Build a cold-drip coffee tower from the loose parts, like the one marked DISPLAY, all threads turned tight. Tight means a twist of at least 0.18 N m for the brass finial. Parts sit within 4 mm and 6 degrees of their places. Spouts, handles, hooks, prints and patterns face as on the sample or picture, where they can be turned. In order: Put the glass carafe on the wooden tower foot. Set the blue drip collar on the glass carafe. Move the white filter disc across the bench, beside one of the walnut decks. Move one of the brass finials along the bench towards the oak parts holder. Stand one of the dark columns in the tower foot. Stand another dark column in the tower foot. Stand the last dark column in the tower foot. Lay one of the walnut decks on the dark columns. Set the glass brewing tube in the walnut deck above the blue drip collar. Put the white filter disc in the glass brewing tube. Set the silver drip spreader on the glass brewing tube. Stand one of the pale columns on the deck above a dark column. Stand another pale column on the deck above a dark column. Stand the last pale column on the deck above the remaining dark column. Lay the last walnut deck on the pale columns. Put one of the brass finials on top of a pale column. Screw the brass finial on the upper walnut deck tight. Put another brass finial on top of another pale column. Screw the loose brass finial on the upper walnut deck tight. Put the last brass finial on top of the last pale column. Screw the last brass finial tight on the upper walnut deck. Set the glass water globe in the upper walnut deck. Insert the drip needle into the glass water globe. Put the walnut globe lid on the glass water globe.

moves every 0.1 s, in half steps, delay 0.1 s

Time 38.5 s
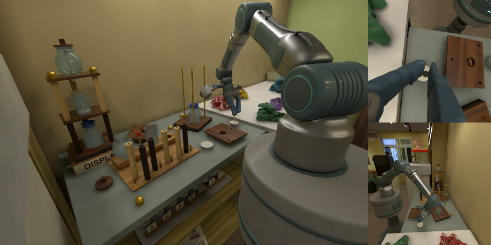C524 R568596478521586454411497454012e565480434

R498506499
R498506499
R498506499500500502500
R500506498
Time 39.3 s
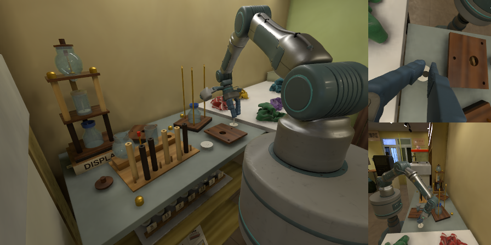C524 R568599478520586454411496454012e565482435

R499498496500500500510
R499498496500500500505
hold
hold
hold
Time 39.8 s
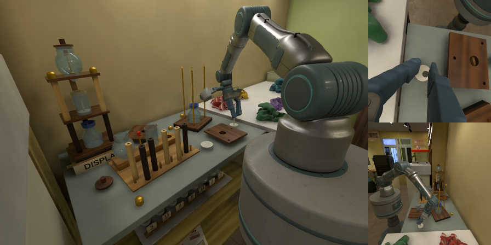C524 R568600478521586454411496454018e564482435

hold
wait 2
R498486500
R495472503
R489456515
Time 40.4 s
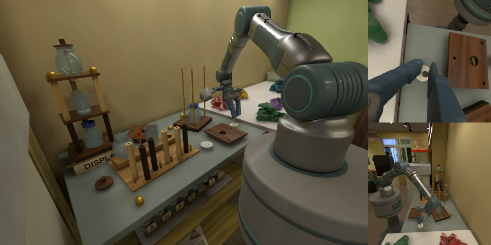C524 R568599478521586454411496454017e564482435

R484446529502500500500
R473434533513498501500
R461422532522498505500
R446404530529500507500
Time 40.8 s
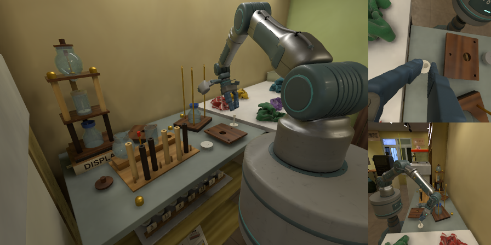C524 R564588484520588457412498453017e563478433

R435394528529506509500
R427388528527514510500
R426390533525524510500
R428396542526538512500
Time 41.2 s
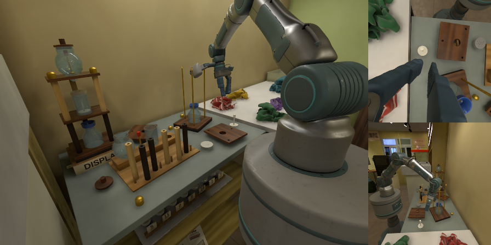C524 R551567491514596475410502457017e560463422

R437404555525550517521
R451420568521564518500
R459442578515576519500
R461466577509582518500
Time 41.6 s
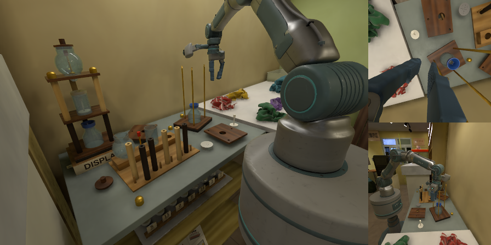C524 R539549500500599489401498485021e560459418

R460480572504584517500
R449490562502584516500
R439496554500584516500
R429502546496584516500
